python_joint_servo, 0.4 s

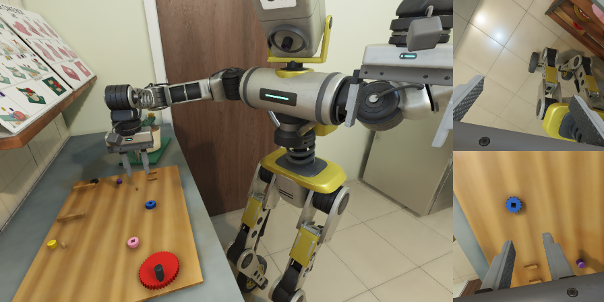R joints 74 50 -66 106 -97 104 -10, 435 -229 114, 0 0 -100, 89 -46 0, 36. L joints 28 120 18 134 -36 101 -134, 195 281 309, 0 0 -100, 0 -100 0, 110. Torso joints 389. Base. Camera 613 359 441, -59 -67 -44, -74 67 -3
right.servo_j([1.298, 0.875, -1.153, 1.843, -1.685, 1.817, -0.175])
right.gripper.move(0.036)
left.servo_j([0.491, 2.100, 0.317, 2.339, -0.627, 1.755, -2.330])
left.gripper.move(0.110)
torso.move(0.389)
base.move(0.000, 0.000, 0.000)

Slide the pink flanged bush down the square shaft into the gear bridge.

right.servo_j([1.331, 0.663, -1.220, 1.672, -1.744, 1.785, -0.452])
left.servo_j([0.490, 2.101, 0.318, 2.337, -0.626, 1.756, -2.331])
